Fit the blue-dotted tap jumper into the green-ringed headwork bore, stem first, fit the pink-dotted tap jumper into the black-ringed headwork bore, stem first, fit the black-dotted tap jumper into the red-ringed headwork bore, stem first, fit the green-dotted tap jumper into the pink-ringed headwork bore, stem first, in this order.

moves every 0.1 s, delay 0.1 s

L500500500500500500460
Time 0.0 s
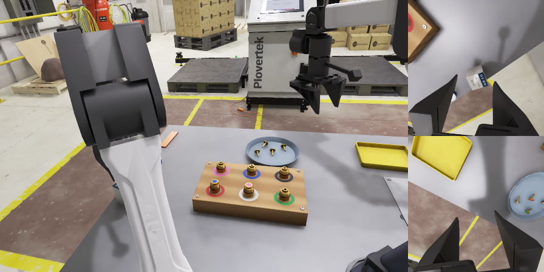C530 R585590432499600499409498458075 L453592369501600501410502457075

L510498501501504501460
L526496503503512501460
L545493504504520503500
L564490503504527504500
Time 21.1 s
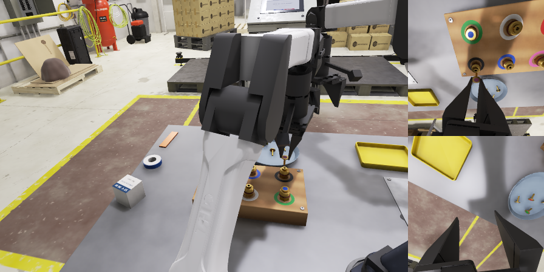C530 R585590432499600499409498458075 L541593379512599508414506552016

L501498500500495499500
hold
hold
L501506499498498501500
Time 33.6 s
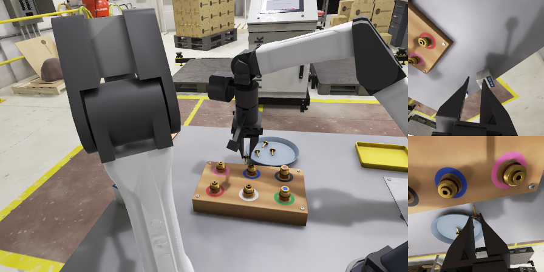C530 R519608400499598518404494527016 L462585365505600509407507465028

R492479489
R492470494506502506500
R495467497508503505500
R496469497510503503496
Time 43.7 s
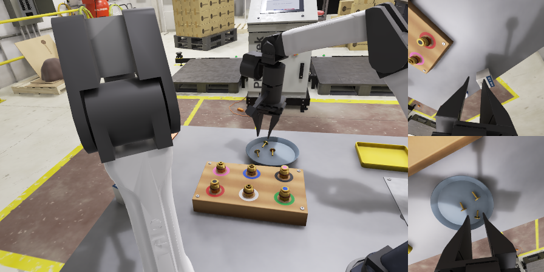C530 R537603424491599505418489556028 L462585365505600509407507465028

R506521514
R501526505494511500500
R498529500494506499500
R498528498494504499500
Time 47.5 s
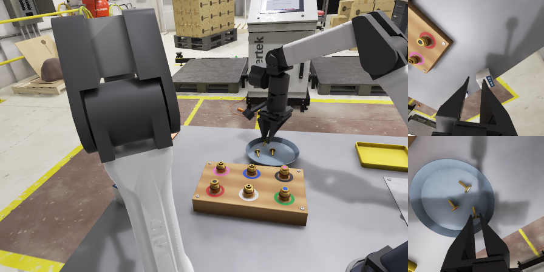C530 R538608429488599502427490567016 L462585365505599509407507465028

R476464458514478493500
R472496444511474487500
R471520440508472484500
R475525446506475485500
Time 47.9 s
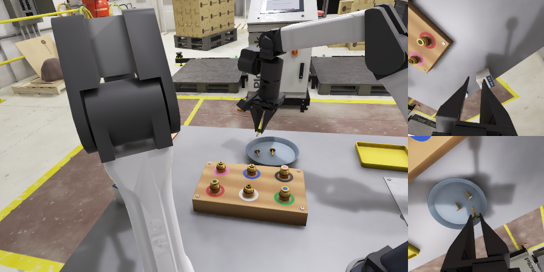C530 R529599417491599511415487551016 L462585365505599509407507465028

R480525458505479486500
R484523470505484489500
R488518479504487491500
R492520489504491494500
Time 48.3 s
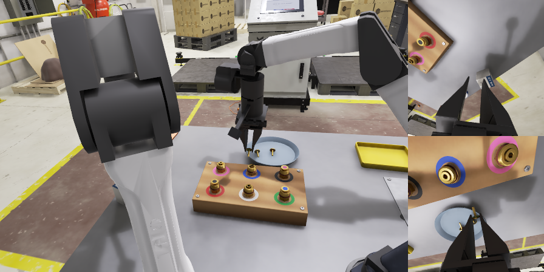C530 R521605402497599514405493531016 L462585365505599509407507465028

R496525497
R499525501
R501523503502498498500
hold
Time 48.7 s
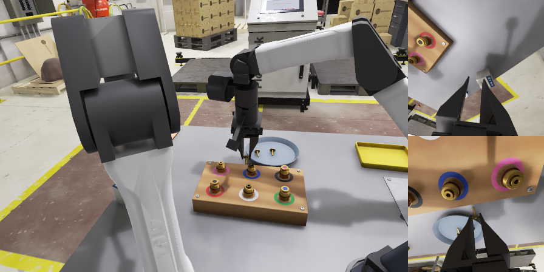C530 R519607399499599516404494526016 L462585365505599509407507465028

hold
hold
hold
R494497496502500503496
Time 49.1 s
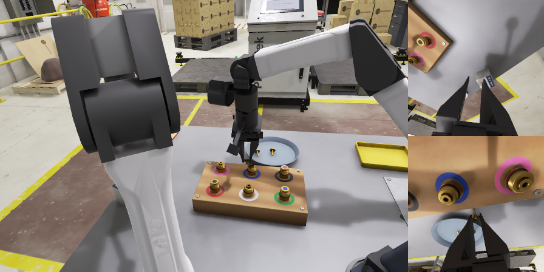C530 R519609399499599516404495526016 L462585365505599509407507465028

R490486489503502507509
R490483487
R491479487
R492472493505502506500
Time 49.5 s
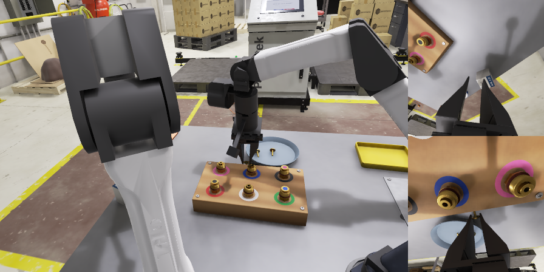C530 R519610397499599516404495527016 L462585365505599509407507465028

R495468497507503504500
R497470498509503502500
R498471497512504501500
R497469496514504500500
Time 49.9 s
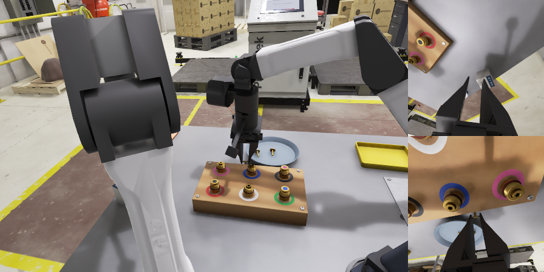C530 R518607396498598520404493528016 L462585365505599509407507465028

R497469494515503501500
R496470492514502501500
R497474491512501502500
R497476493
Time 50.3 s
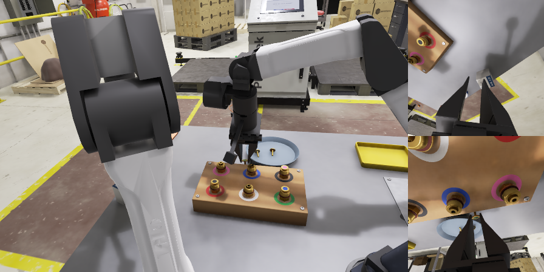C530 R517605393501595531404492527016 L462585365505599509407507465028

hold
hold
hold
R504485505502500500500
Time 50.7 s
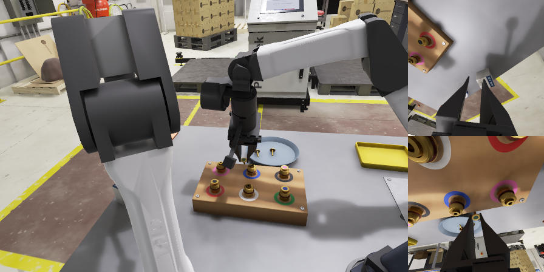C530 R517604392501594535404491527016 L462585365505599509407507465028

R508488511502499498500
R509485513502498497500
R508482512502498497500
R506479511502499498500
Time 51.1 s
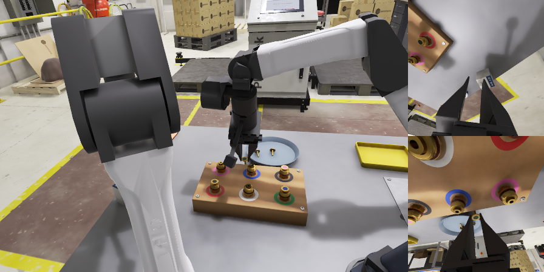C530 R518602394502594535404493527016 L462585365505599509407507465028

R504479509502499499500
R504484506
hold
hold
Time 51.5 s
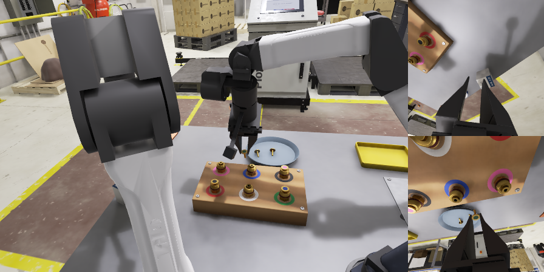C530 R518598395502593535404492526016 L462585365505599509407507465028

hold
hold
hold
R500490499498496498504
R495487493495489498500
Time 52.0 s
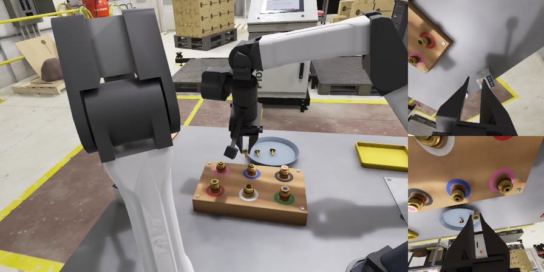C530 R518598395502594535404493526016 L462585365505599509407507465028

R479485485493472502500
R465489476491455505500
R461496472491446505500
R457497473492444507500
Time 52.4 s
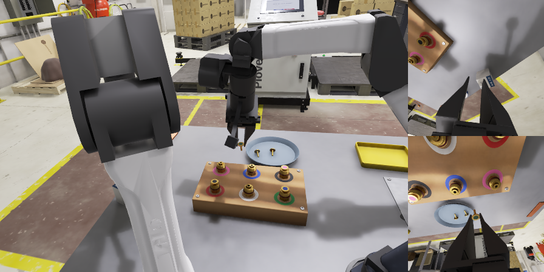C530 R514592393492594532401489507016 L462585365505599509407507465028

R457496478494450509500
R461496483495458509500
R469499488497469508500
R476505491497478505500
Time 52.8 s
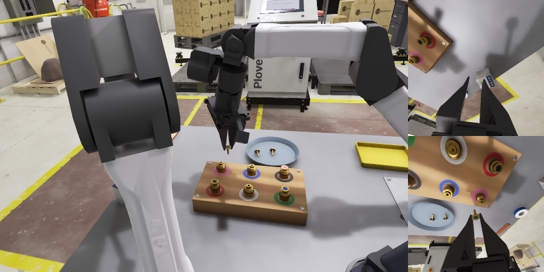C530 R503589387474595520408481466016 L462585365505599509407508465028

R485511493498485502500
R488515494498490500500
R491516495498493499500
R491514496498495499500
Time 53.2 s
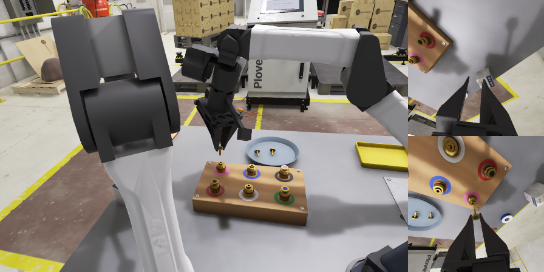C530 R501590386470594515413479456016 L462585365505599509407508465028

hold
R493509496
hold
hold
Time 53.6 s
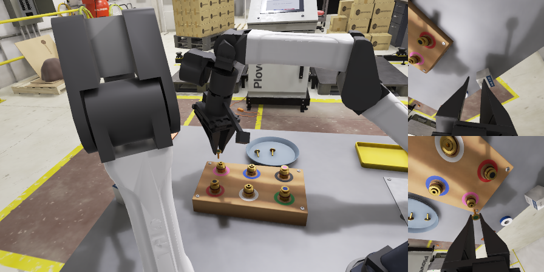C530 R499591386470594514414479454016 L462585365505599509407508465028

R502512494497498496500 L501502499
R507517492496499493500
R508518492495499493500
hold
R507515493496499494500
hold
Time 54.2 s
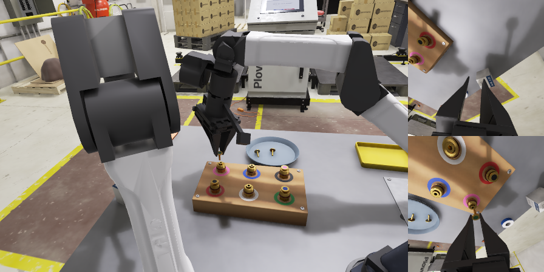C530 R500593386472595512413480455016 L462585365505599509407508465028

hold
R506505496498500496500
R505498497499500498500
R505497497
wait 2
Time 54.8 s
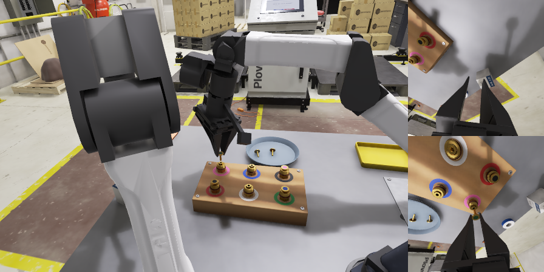C530 R501592386473595512413481455016 L462585365505599509407508465028

R503497498
hold
hold
R497495500500500502500
R493494501501500504500
R492493502
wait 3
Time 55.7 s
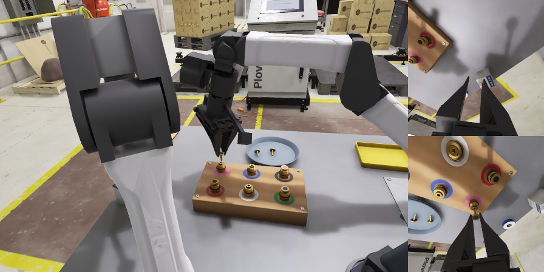C530 R501592386473595513413481455016 L462585365505599509407508465028

R493495502501500504500
R493495502
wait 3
R497505501500500500500
R500513500499500497500
R501516500499500496500
R501519500
R501521499498500495500
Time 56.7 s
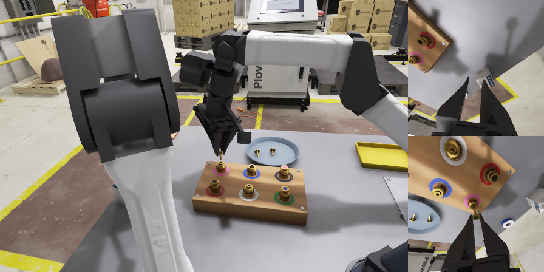C530 R501592386472595513413481455016 L462585365505599509407508465028

R501523499
R501526499498500494500
R502527499498500494500
R506524498498500492500
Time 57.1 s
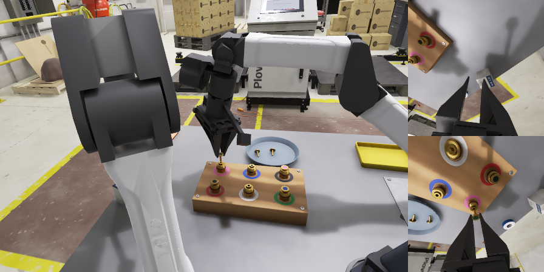C530 R501594386474596512413482455016 L462585365505599509407508465028

R509521497497500492500
R510521497497500491500
hold
hold
R509519496498500492500
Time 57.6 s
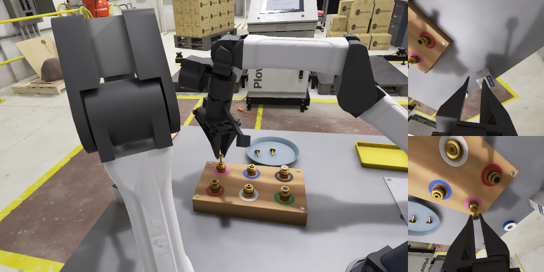C530 R501595386474596512413482455016 L462585365505599509407508465028

R508518496498500493500
R508518497
R507518498
R501518500499500496500
R494517502500500499500
hold
R495518502
R495518502499500498500
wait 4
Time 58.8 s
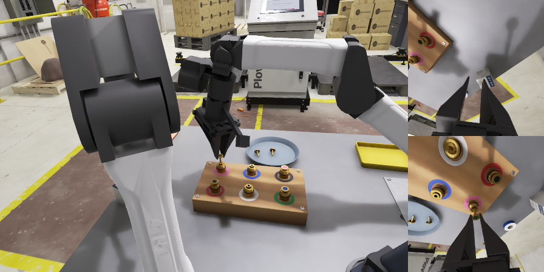C530 R500596386475596512412483455016 L462585365505599509407508465028

hold
R491499502501501506508
R488490504503502511500
R492492504504503511500
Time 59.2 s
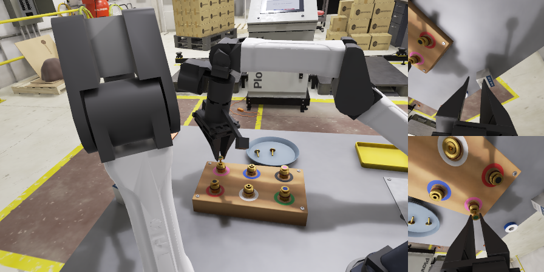C530 R501596386476596512412483455016 L462585365505599509407508465028

R495495504504503510500
R495493505
hold
R496490504
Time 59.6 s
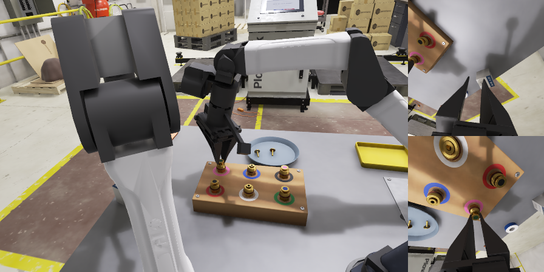C530 R501598387472595514413480456016 L462585365505599509407508465028

hold
hold
R496490501503500505500
R496489498504499505500
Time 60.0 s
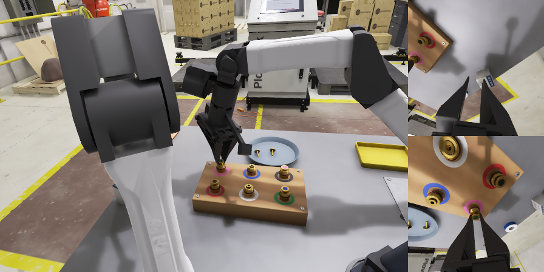C530 R501598386471595514413480456016 L462585365505599509407508465028

R496489498
hold
hold
R496489500503500504512
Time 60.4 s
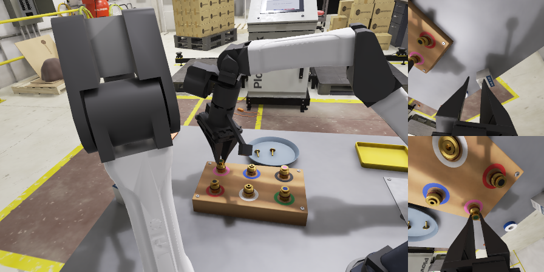C530 R501598386470594514413479455016 L462585365505599509407508465028

hold
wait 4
R506487498501498497500
R515484496499494492522
R522474490500479490500
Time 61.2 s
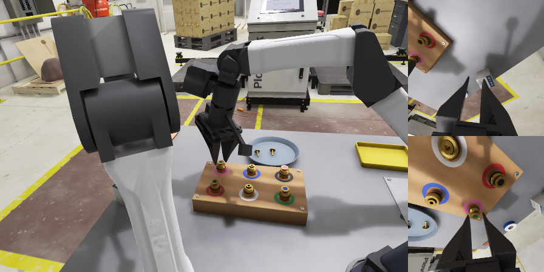C530 R501598386470594514413479455032 L462585365505599509407508465028

R528467485501463490500
R541464480504449489500
R549459476507441490500
R549459476507442492500
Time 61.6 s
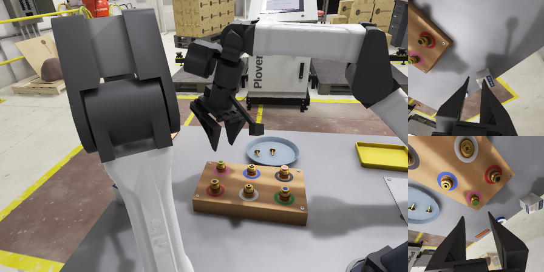C530 R505586385469595511427484433050 L462585365505599509407508465028

R544456478506448496500
R538459481504459498500
R533473484502470497500
R527488487501480495500
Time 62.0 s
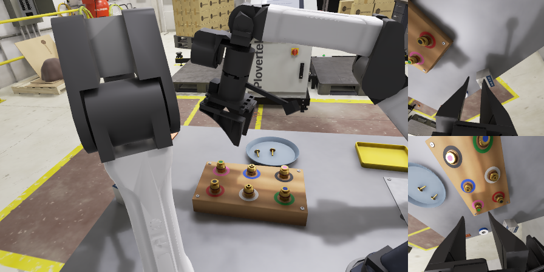C530 R515576380470595504462492408050 L462585365505599509407508465028

hold
hold
R510494493499494498500
R508493494
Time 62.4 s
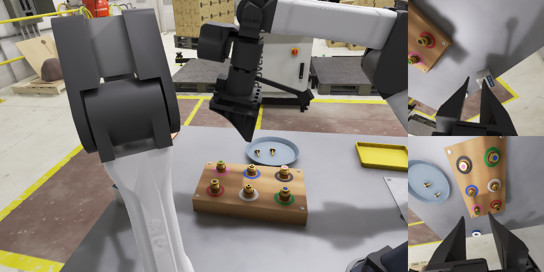C530 R519577379474597502472495404050 L462585365505599509407508465028

hold
hold
hold
hold
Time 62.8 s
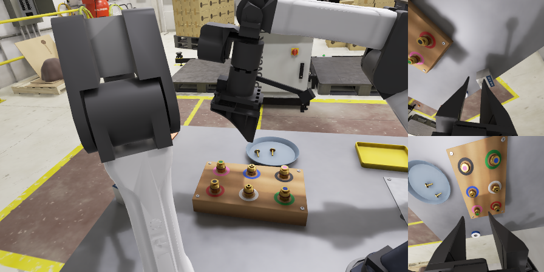C530 R519577379475597502473495404050 L462585365505599509407508465028

hold
hold
hold
hold
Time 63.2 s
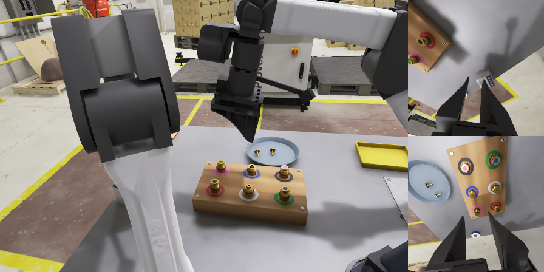C530 R519577379475597502473495404050 L462585365505599509407508465028

hold
hold
hold
hold
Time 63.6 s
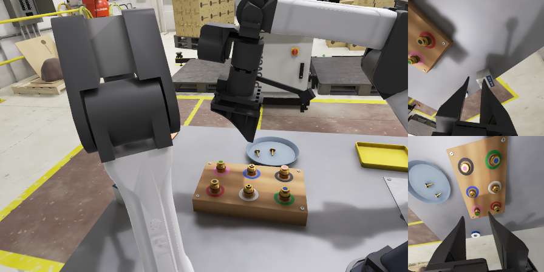C530 R519577379475597502473495404050 L462585365505599509407508465028

done
